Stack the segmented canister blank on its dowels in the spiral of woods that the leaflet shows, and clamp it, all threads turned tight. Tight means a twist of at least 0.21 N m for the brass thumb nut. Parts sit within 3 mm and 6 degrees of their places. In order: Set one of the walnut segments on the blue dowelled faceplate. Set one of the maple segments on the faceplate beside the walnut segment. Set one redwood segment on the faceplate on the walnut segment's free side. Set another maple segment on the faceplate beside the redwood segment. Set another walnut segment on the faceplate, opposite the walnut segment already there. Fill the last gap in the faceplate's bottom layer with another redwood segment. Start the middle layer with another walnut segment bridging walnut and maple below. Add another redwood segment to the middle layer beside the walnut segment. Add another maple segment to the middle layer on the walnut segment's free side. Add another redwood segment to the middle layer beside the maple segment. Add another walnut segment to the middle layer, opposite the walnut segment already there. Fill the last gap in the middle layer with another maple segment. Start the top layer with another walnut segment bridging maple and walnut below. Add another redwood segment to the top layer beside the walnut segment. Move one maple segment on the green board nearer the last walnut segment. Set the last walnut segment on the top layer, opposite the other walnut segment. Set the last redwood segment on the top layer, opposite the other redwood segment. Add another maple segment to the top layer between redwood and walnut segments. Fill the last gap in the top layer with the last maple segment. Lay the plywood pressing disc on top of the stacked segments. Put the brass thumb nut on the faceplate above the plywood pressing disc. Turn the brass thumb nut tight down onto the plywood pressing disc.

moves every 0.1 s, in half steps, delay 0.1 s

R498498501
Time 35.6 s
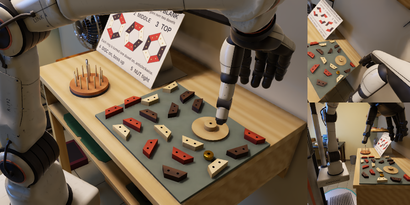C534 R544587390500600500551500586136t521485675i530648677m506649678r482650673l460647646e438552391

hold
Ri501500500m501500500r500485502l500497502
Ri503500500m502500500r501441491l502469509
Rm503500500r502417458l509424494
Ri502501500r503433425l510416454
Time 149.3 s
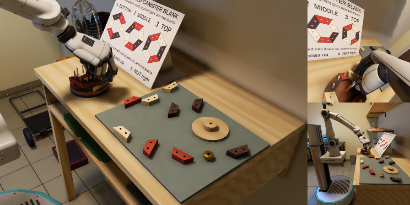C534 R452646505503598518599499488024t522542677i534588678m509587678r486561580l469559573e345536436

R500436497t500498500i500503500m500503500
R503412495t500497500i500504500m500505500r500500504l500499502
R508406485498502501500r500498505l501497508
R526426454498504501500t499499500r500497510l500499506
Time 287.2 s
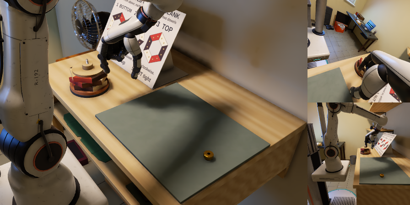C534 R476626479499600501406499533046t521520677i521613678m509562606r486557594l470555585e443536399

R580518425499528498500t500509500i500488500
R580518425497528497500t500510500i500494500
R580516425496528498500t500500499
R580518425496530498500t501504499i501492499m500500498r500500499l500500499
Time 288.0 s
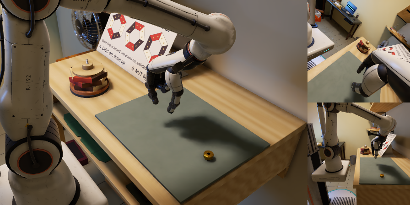C534 R511634446499600501429499571022t521535676i522596678m509562605r486557593l470555584e447536393

R580518425499528498500
R583518425497528497500t500501500
R580518428497528497500
R573522431497528497500
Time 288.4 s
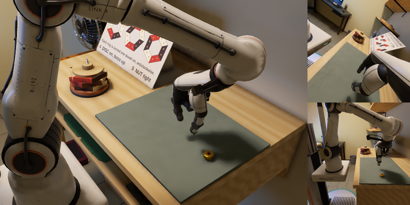C534 R530639428499600501449498586023t521535677i522597678m509562605r486557594l470555585e458539390

R559528443497522497500
R539534463497514497500
R521534482497506497500
R508520493
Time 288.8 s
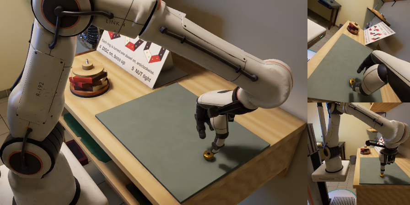C534 R541645417499600500462499592023t521535677i522597678m509562605r486557594l470555585e465541388

hold
hold
R498498501
hold
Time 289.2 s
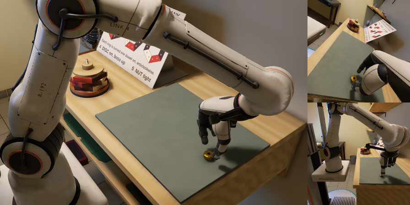C534 R542647417500600500462500592023t521535677i522597678m509562605r486557594l470555585e465541388

R498498501
R498500501
R498500501
hold
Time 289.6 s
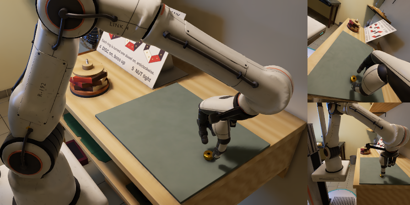C534 R542647417500600500462500592023t521535677i522597678m509562605r486557594l470555585e465541388

hold
R499506498500502500500
R499516498
R497524497
R497526500
